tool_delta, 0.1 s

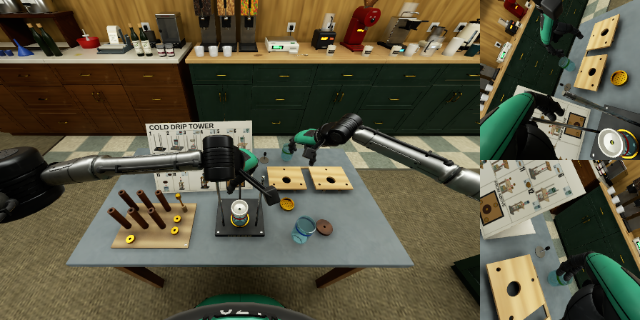R 230 446 456, 21 97 12, -56 1 83, 70, tips 15 4 125, 24 89 126, 6 89 125, -10 40 66, -22 39 60. L -1 388 300, -20 97 15, -57 1 -82, 70, tips 15 -4 125, 24 -89 126, 6 -89 125, -10 -41 62, -21 -39 57. Base. Head 0 43. Camera 1390, 0 72 70, 100 0 0

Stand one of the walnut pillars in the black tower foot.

R500500500500500500501t500500500i500500500m500500500r500500500l501500499 L481502450499500500501t500500500i500500500m500500500r500500502l500500502 B500500500 E499499
